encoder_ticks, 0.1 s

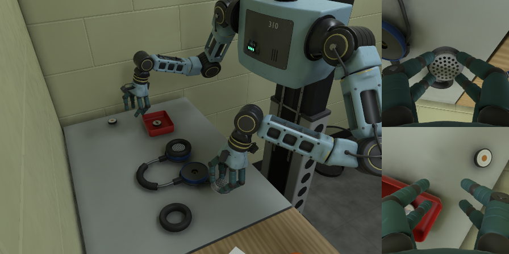R joints -5 27 12 112 23 -94 69, 432 -403 80, 27 -11 -96, 31 -93 19, 43, tips 19 -30 130, 19 29 131, -19 30 131, -19 -30 130. L joints 10 43 -41 130 -152 89 147, 379 154 86, 29 -8 -95, -4 99 -10, 28, tips 19 22 130, 19 -22 131, -19 -22 131, -19 23 131. Torso joints 749. Base. Camera 760 641 705, -41 -72 -56, -86 52 -3
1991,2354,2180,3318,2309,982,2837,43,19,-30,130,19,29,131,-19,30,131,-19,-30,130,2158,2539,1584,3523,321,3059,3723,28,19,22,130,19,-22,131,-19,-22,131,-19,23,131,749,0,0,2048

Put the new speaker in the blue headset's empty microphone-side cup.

2195,2402,2135,3064,2344,967,2763,43,19,-30,130,19,30,131,-19,30,131,-19,-30,130,2158,2539,1584,3523,321,3059,3723,14,18,8,126,24,3,120,-14,3,121,-14,-3,120,749,0,0,2048
